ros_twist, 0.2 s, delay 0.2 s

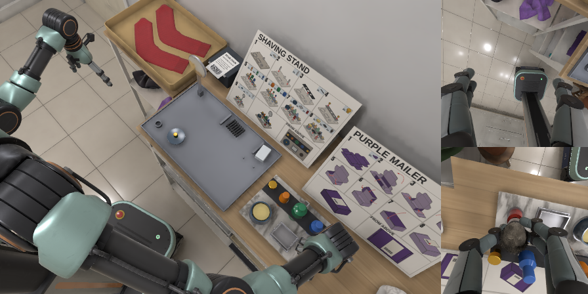R 299 -703 97, -1 -4 -100, 6 100 -5, 16, tips 0 -18 145, 12 16 146, -12 15 146. L 491 230 150, 0 0 -100, 0 -100 0, 126, tips 0 75 145, 12 -74 147, -12 -74 147. Base. Camera 105 -508 1032, 36 20 -91, 47 -88 0

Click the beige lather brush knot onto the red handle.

right_twist: {linear: {x: -0.002, y: 0.001, z: -0.001}, angular: {x: 0.00, y: 0.00, z: 0.00}}
right_gripper: {position: 0.002}
right_thumb: {thumb_x: 0.000, thumb_y: 0.000, thumb_z: 0.000}
right_index: {index_x: 0.000, index_y: 0.000, index_z: 0.000}
right_middle: {middle_x: 0.000, middle_y: 0.000, middle_z: 0.000}
left_twist: {linear: {x: 0.000, y: 0.000, z: 0.000}, angular: {x: 0.00, y: 0.00, z: 0.00}}
left_gripper: {position: 0.126}
left_thumb: {thumb_x: 0.000, thumb_y: 0.000, thumb_z: 0.000}
left_index: {index_x: 0.000, index_y: 0.000, index_z: 0.000}
left_middle: {middle_x: 0.000, middle_y: 0.000, middle_z: 0.000}
cmd_vel: {linear: {x: 0.000, y: 0.000}, angular: {z: 0.00}}
